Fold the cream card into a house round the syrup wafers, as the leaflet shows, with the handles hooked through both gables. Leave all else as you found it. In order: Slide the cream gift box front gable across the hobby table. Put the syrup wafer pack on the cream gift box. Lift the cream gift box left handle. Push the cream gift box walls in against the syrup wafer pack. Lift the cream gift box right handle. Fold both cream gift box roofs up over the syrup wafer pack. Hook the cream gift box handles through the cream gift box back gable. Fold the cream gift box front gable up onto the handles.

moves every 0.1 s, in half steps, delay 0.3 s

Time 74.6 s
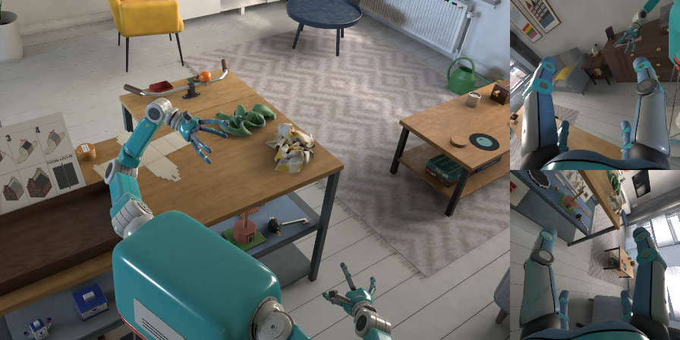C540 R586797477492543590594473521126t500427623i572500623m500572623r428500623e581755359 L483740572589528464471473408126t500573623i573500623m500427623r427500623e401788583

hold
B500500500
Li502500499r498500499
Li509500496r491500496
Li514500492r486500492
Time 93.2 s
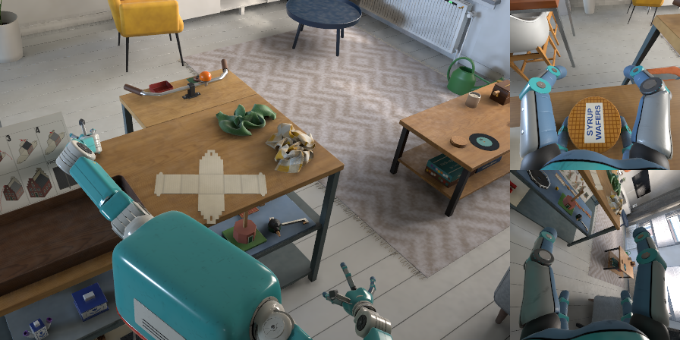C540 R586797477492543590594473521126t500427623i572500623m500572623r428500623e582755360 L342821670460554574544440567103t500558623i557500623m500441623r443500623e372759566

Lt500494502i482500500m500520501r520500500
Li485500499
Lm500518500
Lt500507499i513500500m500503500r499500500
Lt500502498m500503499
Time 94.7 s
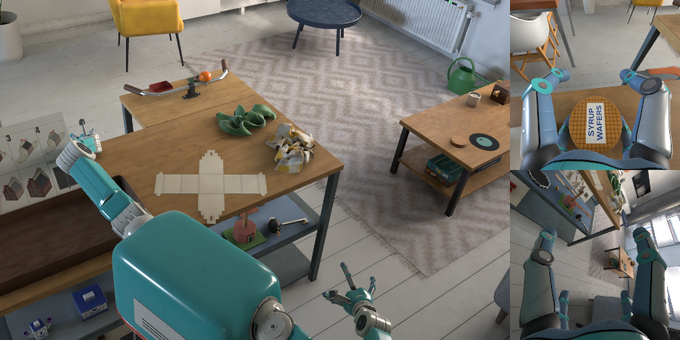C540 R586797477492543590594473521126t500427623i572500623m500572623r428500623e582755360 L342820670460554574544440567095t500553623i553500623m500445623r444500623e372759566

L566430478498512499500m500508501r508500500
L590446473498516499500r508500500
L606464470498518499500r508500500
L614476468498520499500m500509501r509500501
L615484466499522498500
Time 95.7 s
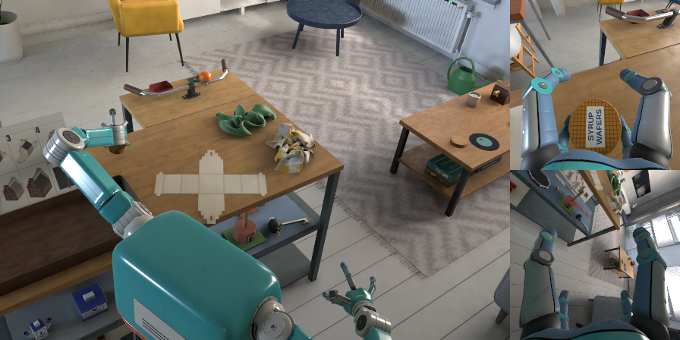C540 R586797477492543590594473521126t500427623i572500623m500572623r428500623e582755360 L385800657482556581560441554094t500553623i553500623m500446623r445500623e369739555

L615496466499522498500
L615496466502522499500m500511500r511500501
L616498467502520499500
L617500467502520499500
L617502465502518499500e529546548
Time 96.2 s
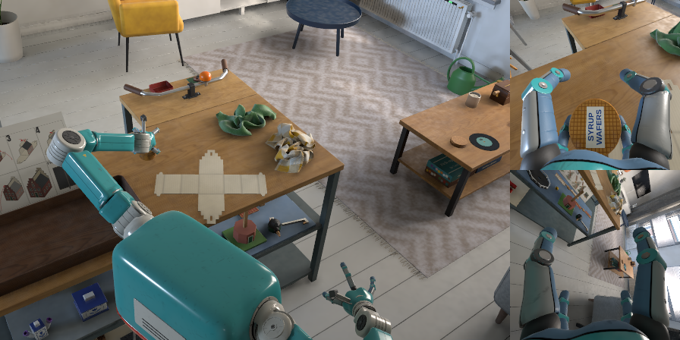C540 R586797477492543590594473521126t500427623i572500623m500572623r428500623e582755360 L418799648498556583569441542094t500553623i553500623m500446623r446500623e370743559

L615504466502516499500r512500500e538546551
L616510467502510499500e553556559
L615516466500506500500m500511500e569564563
L609518467
L598518471m500512500r512500500
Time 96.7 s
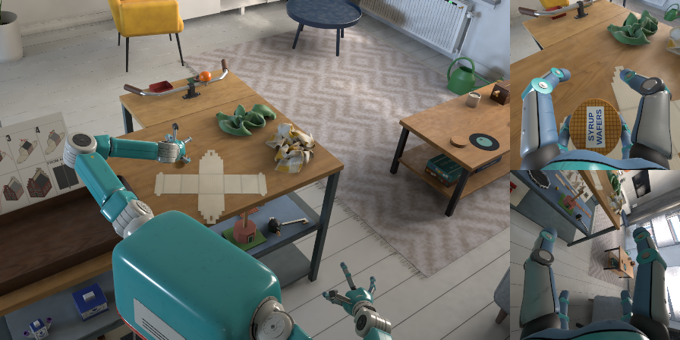C540 R586797477492543590594473521126t500427623i572500623m500572623r428500623e582755360 L447800640510555583575441530093t500553623i553500623m500446623r446500623e377753569

L573514478502500499500
L545508484
L520502492
L505498496r513500500
Lm500512499
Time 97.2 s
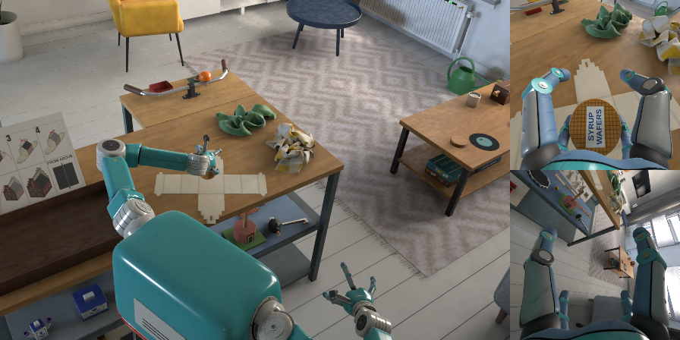C540 R586797477492543590594473521126t500427623i572500623m500572623r428500623e582755360 L474806633512554583576441528093t500553623i553500623m500446623r446500623e396769583

Lr513500499
L499498498
L500506500m500512500
L500516500m500513500
L499528502
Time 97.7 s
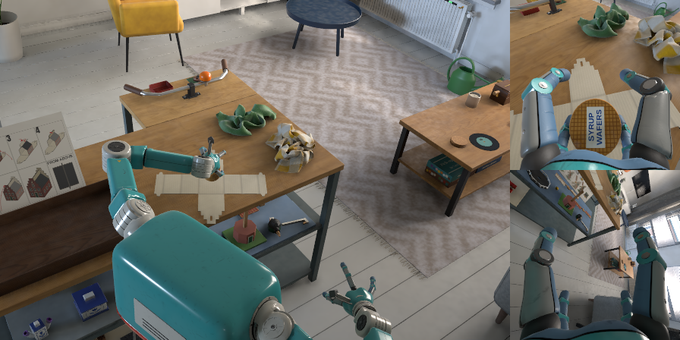C540 R586797477492543590594473521126t500427623i572500623m500572623r428500623e582755360 L477807632512554583576441527093t500553623i553500623m500446623r447500623e399771585

L499538504
L501540502
L500536500r512500500
L500526500m500514501
L500518500
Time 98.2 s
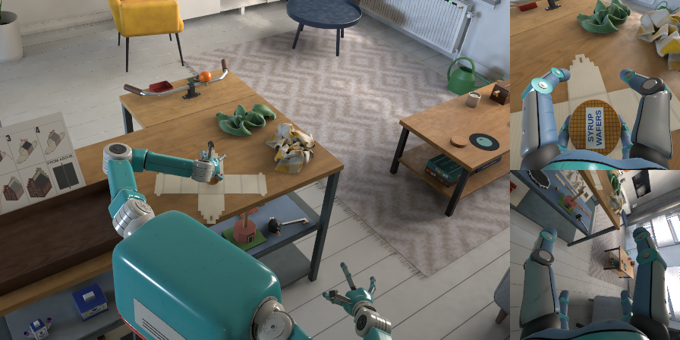C540 R586797477492543590594473521126t500427623i572500623m500572623r428500623e582755360 L477815633512554583576441527093t500553623i553500623m500446623r447500623e399776585

L499510498
L499504498
Lm500514500r513500501
hold
hold
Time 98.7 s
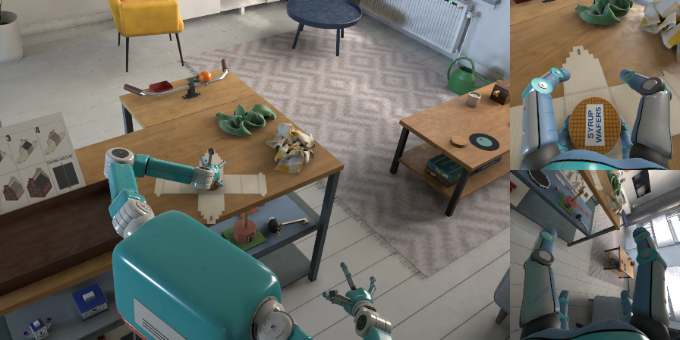C540 R586797477492543590594473521126t500427623i572500623m500572623r428500623e582755360 L477821633512554583576441527093t500553623i553500623m500446623r447500623e400778584

hold
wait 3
L499494498t500509500i509500500m500505502r504500502
Lt500517500i518500500m500494503r493500503
Lt500514500m500489502r489500502
L499494498t500507500i510500499m500488501r488500500
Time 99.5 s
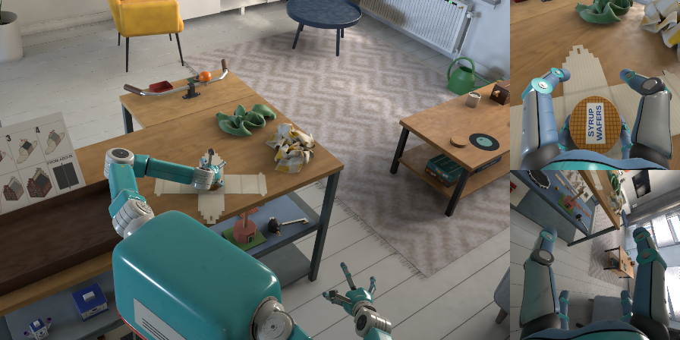C540 R586797477492543590594473521126t500427623i572500623m500572623r428500623e582755360 L477821633512554583576441527093t500553623i553500623m500447623r446500624e400779584

L498486492t500504500m500489498r490500498
L496474487m500493498e498482501
L496454480m500496498r496500498e492470500
L494434475
L496422474
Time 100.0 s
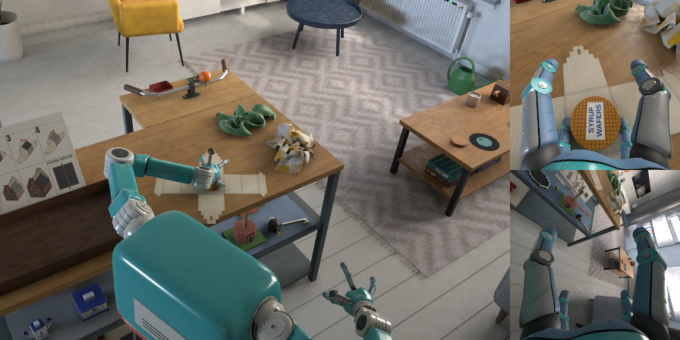C540 R586797477492543590594473521126t500427623i572500623m500572623r428500623e582755360 L477819632512554583576441527124t500570623i571500623m500433625r433500625e400778584

L495416476
L496418480
L497424482
L498444486
L498464492
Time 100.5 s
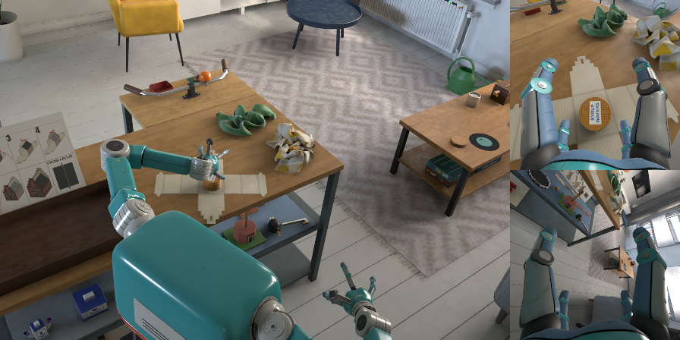C540 R586797477492543590594473521126t500427623i572500623m500572623r428500623e582755360 L476802626513554583576441527126t500572623i571500623m500429624r429500623e398769584

L499482496
hold
hold
L500498500
hold
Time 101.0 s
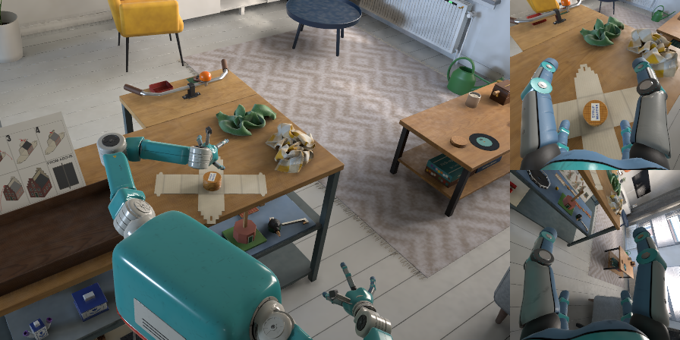C540 R586797477492543590594473521126t500427623i572500623m500572623r428500623e582755360 L475790623513554583576441527126t500572623i571500623m500429624r429500623e397763584

hold
L500498500
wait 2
B501500499
B509500494
B522500484
B536499471
R506502505 L508504506 B547499462
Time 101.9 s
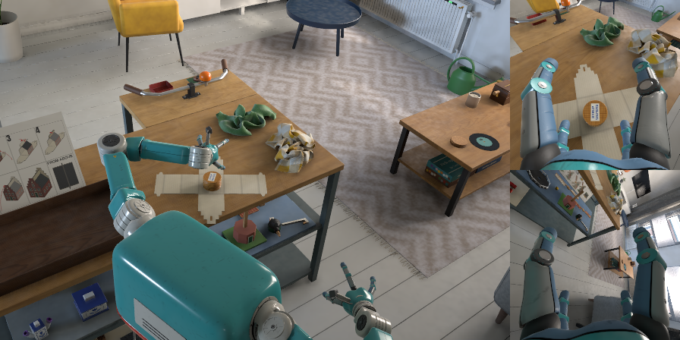C540 R586797477492543590594473521126t500427623i572500623m500572623r428500623e582755360 L476789623513554583576441527126t500572623i571500623m500429624r429500623e397763584

B554499456
R502498499 B554498457
B551497460
B542496471
B529495486
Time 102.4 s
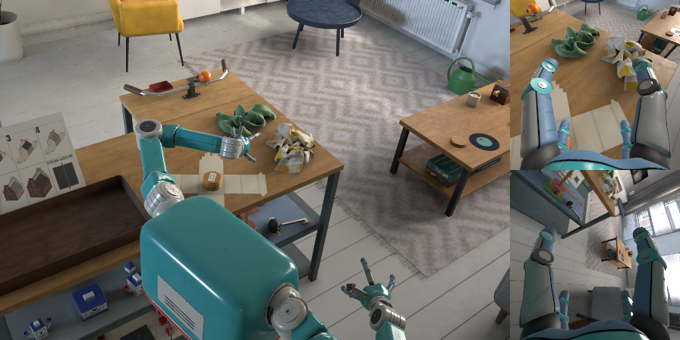C540 R603797482503543590596473510126t500427623i572500623m500572623r428500623e585755365 L510790640522554581578441518126t500572623i571500623m500429623r429500623e424763607

R496496499 L495496497 B514494504
B504494515
B501494518
B501495524
R501498502 L500498500 B501495534
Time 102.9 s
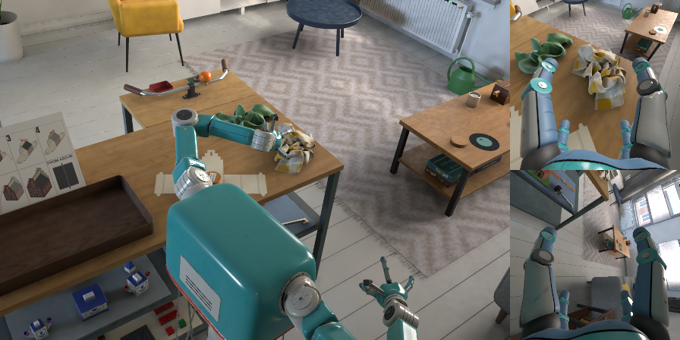C540 R614797484510543590596473502126t500427623i572500623m500572623r428500623e585755369 L536790649529554579580441512126t500572623i571500623m500429623r429500623e452763626

L498498501 B501496544
L496498501 B501497551
L498498501 B502498558
R501498502 B503500565
B504501572
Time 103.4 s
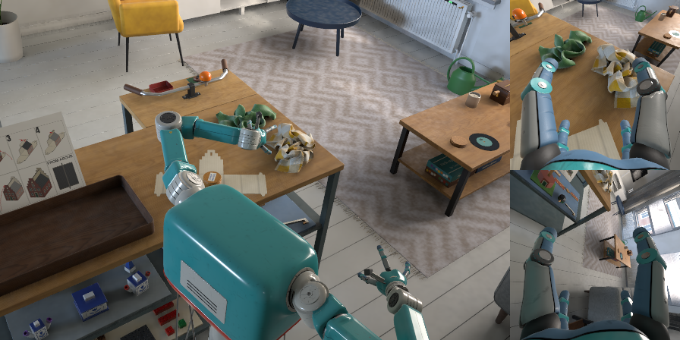C540 R615797499499543590595473514126t500427623i572500623m500572623r428500623e603755382 L515790652518554582577441522126t500572623i571500623m500429624r429500623e434763618

L498498501500498500500 B505502577
R500498500 B505504580
B505506582
R498498501 B505507581
B505509578
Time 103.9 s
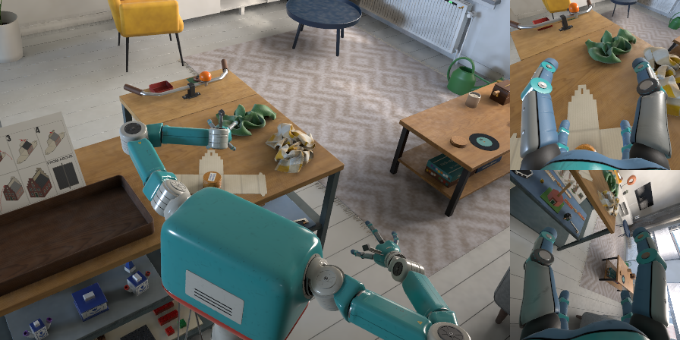C540 R611797528475543587588473538126t500427623i572500623m500572623r428500623e629754412 L475790650496554584569441542126t500572623i571500623m500429624r429500623e406763597

B505511574
B505513570
B505515564
B505517557
B504519551
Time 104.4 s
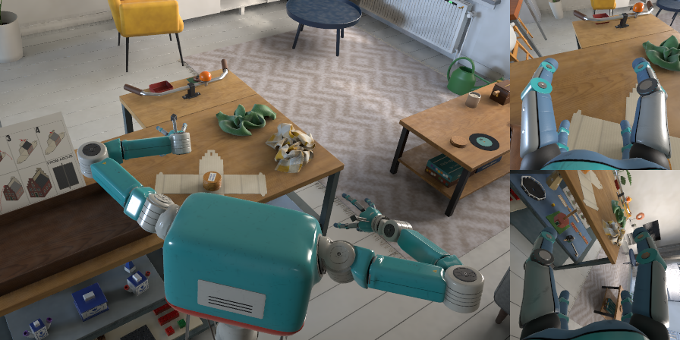C540 R598797558452543577574473561126t500427623i572500623m500572623r428500623e647754447 L434790637473554580555441559126t500572623i571500623m500429624r429500623e384763571

B503520545
R501498498 B503521539
L501498502 B502523531
B501524520
B500525514
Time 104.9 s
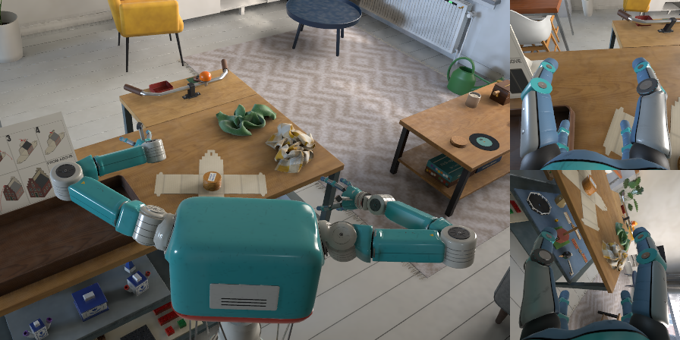C540 R582797580436543564558473577126t500427623i572500623m500572623r428500623e656754489 L404790619455554571539441570126t500572623i571500623m500429623r429500623e370763539

hold
R501496498
L502498499500502500500
hold
hold
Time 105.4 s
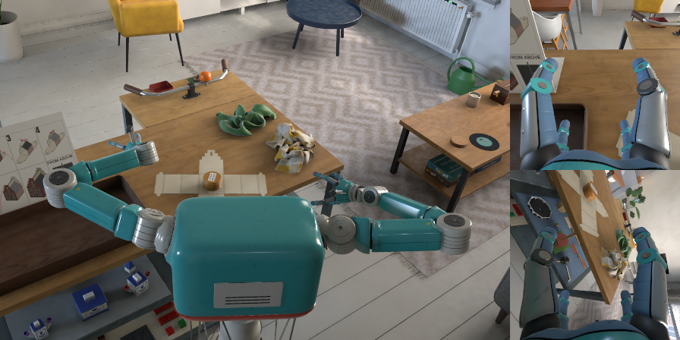C540 R579797584434543561555473579126t500427623i572500623m500572623r428500623e656754495 L400790617452554569537441572126t500572623i571500623m500429623r429500623e369763535

hold
Li502500500r498500499 B500500500
Li508500497m500499500r492500497
Lt500501500i514500493r488500494
R499496498 L499496496i516500491m500499500r484500491
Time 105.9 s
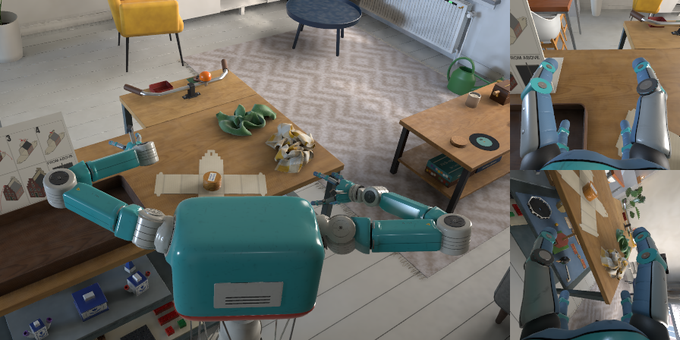C540 R579797584434543561555473579126t500427623i572500623m500572623r428500623e656755495 L400790617453554570537441571126t500572623i571500623m500429623r429500623e369763535

L498496494i513500492r482500488
Li510500493
Li508500494
Li506500495
L502496499
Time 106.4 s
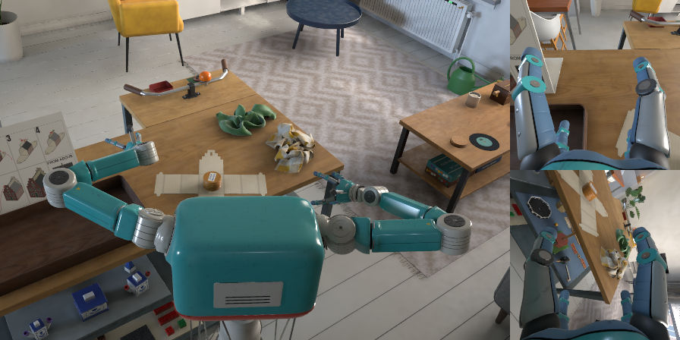C540 R579797585434543561555473579126t500427623i572500623m500572623r428500623e656754495 L400790617453554570537441571126t500573623i589500614m500427623r409500612e369763535

R501498498t500505502i498500501m500498501r502500501 L502498501
Rt500524508i487500505m500487505r513500505
Rt500551507i468500509m500468509r532500509
Rt500571495i457500507m500457507r543500507
Rt500573478i461500503m500461503r539500503
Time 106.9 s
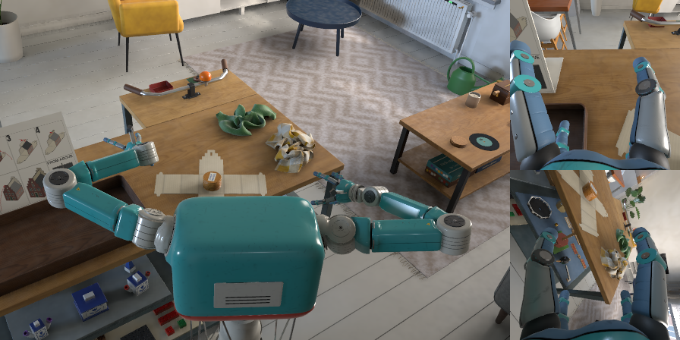C540 R580797584434543561555473579126t500431625i571500624m500571624r429500624e656755495 L400790617453554570537441571126t500573623i596500608m500427623r404500609e369763535

Rt500549477
Rt500523485
Rt500503498i494500499r506500499
Rt500498502i492500493m500490493r508500493
Rt500490506i493500480m500489480r507500480
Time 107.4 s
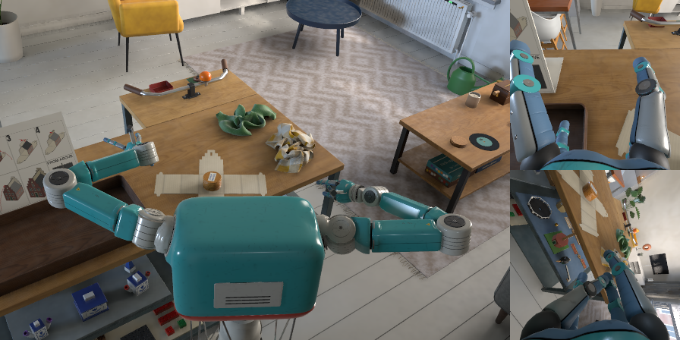C540 R579797584434543561555473579000t500520613i525500632m500526632r475500632e656755495 L400790617453554570537441571126t500573623i596500608m500427623r404500609e369763535

Rt500484509i498500466m500493465r502500466
Rt500482509i505500470m500497467r495500470
Rt500485507m500494472
Rt500496501i504500494m500502490r496500494
Rt500496501i503500497m500503497r497500497
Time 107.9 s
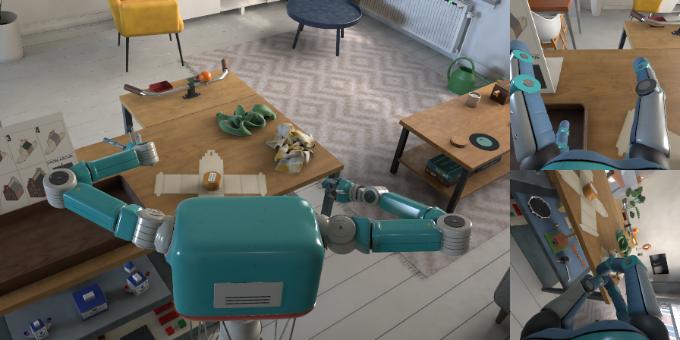C540 R579797584434543561555473579000t500512618i513500605m500521612r487500605e656755495 L400790617453554570537441571126t500573623i596500608m500427623r404500609e369763535

Rt500497501i502500497m500502498r498500497
Rt500498501
R500498500
R502498501502500499500
R506498505503500497500
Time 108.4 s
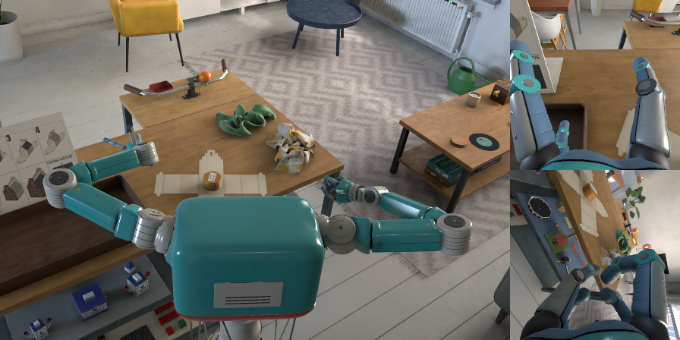C540 R579797584434543561555473579006t500500623i519500592m500519592r481500592e656755495 L400790617453554570537441571126t500573623i596500608m500427623r404500609e369763535

R508498506503500497500
R511498507505500496500e501518498
R514500511505500496500
R514500512507498496500
R514500512507498494500e504524499
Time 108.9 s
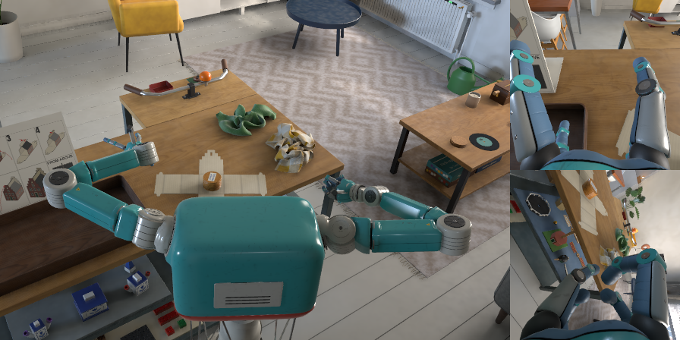C540 R581797586434543562554471579006t500500623i520500591m500519591r480500591e656755495 L400790617453554570537441571126t500573623i596500608m500427623r404500609e369763535

R517502514508498493500e504528499
R517502516508498493500e503528503
R516504518508498493500e504530505
R515506521508498493500e503532510
R515506521508496491500e503536510 L500498500
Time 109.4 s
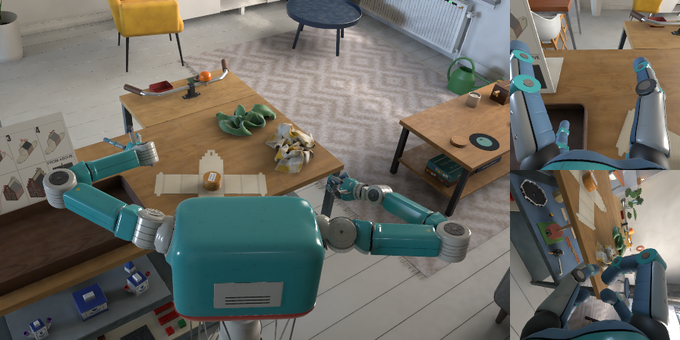C540 R585798589435542564551462577006t500500623i520500591m500519591r480500591e657762495 L400790617453554570537441571126t500573623i596500608m500427623r404500609e369763535

R513506523510494491500e502540514
R509508524510494491500
R504510526510492491500e501544523 Le498502501
R500510527510490491500e498556528
R497512530510490493500e496550535
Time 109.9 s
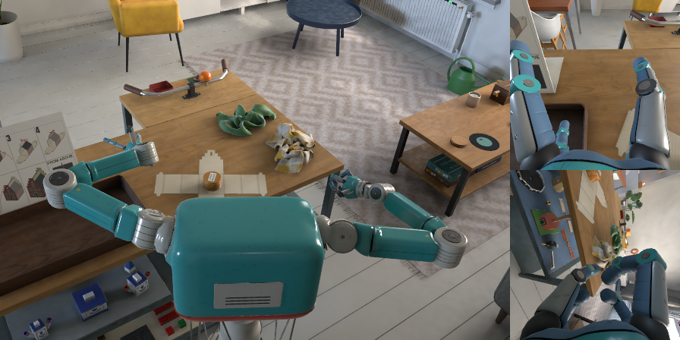C540 R589800596436541565545452575006t500500623i520500591m500519591r480500591e658771498 L400790617453554570537441571126t500573623i596500608m500427623r404500609e369763535

R491514532510488491500e495544539
R483514532509486489500e493540548
R476514532509484489500e492538550
R472514533509482489500e489534555
R466510533511480486500e486532558
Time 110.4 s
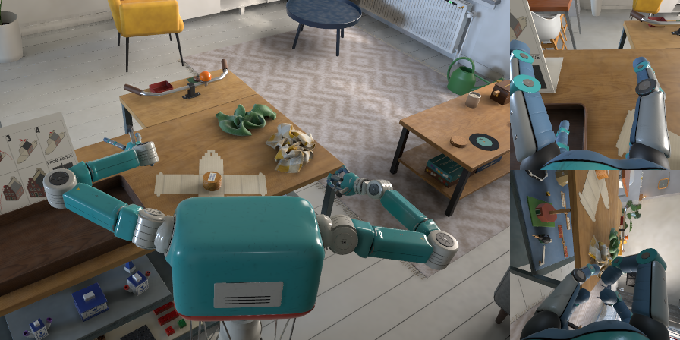C540 R587804604433541562533442574006t500500623i520500591m500519591r480500591e657784506 L400790617453554570537441571126t500573623i596500608m500427623r404500609e369763535

R458510534511478486500e482530566
R452510533510476484500
R449508532512476484500
R447504531511474482500
R443502527511472480500e472502575
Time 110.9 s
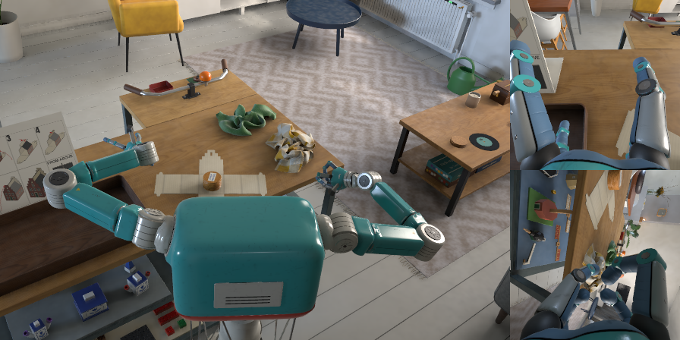C540 R576809614427545551508431572006t500500623i520500591m500519591r480500591e653794526 L400790617453554570537441571126t500573623i596500608m500427623r404500609e369763535

R441500526513472480500e470494576
R440498524515472479500e469490572
R442496522514472477500e467484570
R445494519513472475500e464478569
R446492516513472475500e465474565
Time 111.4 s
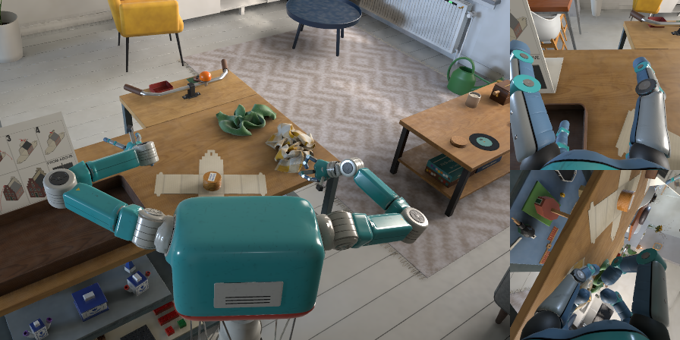C540 R562811621424553538480425563006t500500623i520500591m500519591r480500591e647795542 L400790617453554570537441571126t500573623i596500608m500427623r404500609e369763535

R451490517515474475500e464468561
R455490516515474475500e463464557
R458488513515476475500e463462551
R462486511515478473500e464460546
R468484512515478473500e465458542
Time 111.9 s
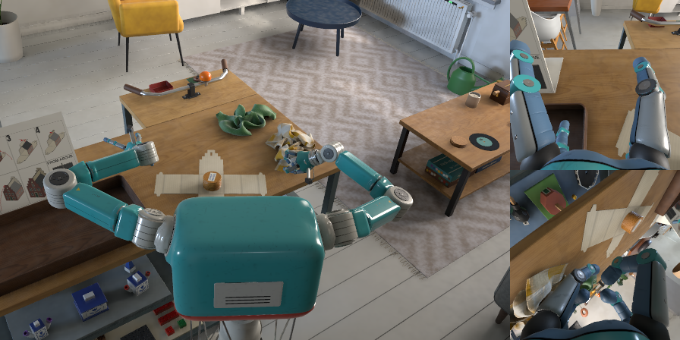C540 R548810627430566527448427543006t500500623i520500591m500519591r480500591e637789561 L400790617453554570537441571126t500573623i596500608m500427623r404500609e369763535

R474486510513480475500e465458538
R478484511514482477500e469460530
R481482512514484477500e469460528
R484482509512486478500e471462523
R488484508511488480500e476464518
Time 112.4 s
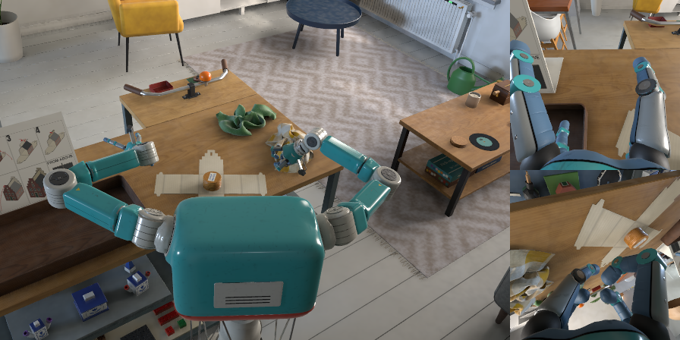C540 R539807630442578523424438521006t500500623i520500591m500519591r480500591e627778573 L400790617453554570537441571126t500573623i596500608m500427623r404500609e369763535

R492484509509488483500e477468515
R492484507508490485500e481472512
R493484506507492488500e484474509
R497486505507494488500
R499490502505496490500
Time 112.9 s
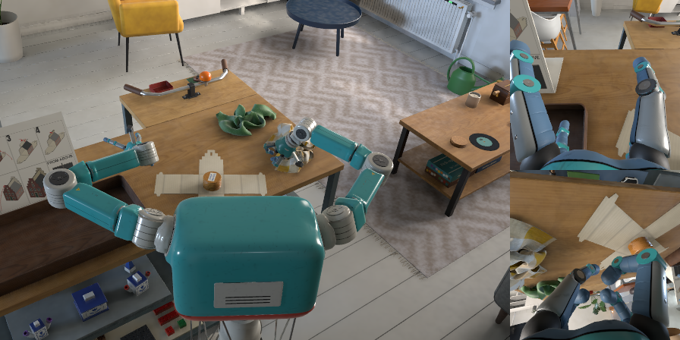C540 R536804633455586525412453504006t500500623i520500591m500519591r480500591e620767579 L400790617453554570537441571126t500573623i596500608m500427623r404500609e369763535

R499492502505498494500
R498494501501498498500
hold
hold
hold
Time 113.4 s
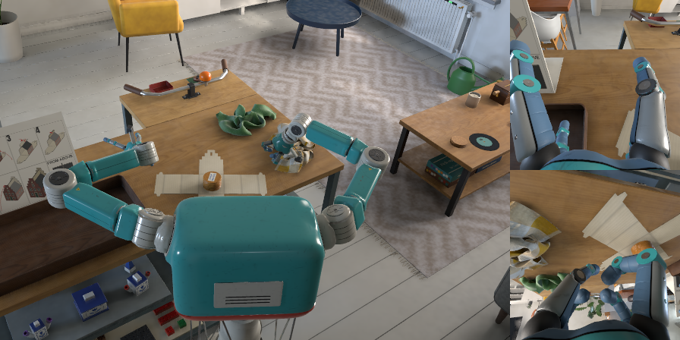C540 R535801635461588527408460498006t500500623i520500591m500519591r480500591e616763581 L400790617453554570537441571126t500573623i596500608m500427623r404500609e369763535

hold
hold
R501494498
hold
hold
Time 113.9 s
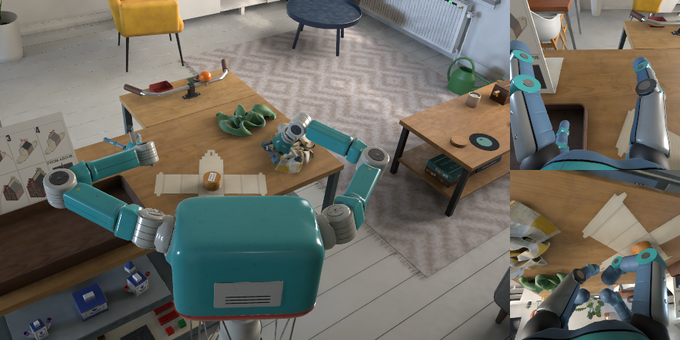C540 R535801635461588527408461498006t500500623i520500591m500519591r480500591e616763582 L400790617453554570537441571126t500573623i596500608m500427623r404500609e369763535

hold
R499498498 L502500499494504502500t500493500m500507500
R499500498 L506504500488508502500t500488500m500512500
R499504498 L511508501480514502500t500489499m500511499
R501508498 L514512504470520503500t500491499m500510499
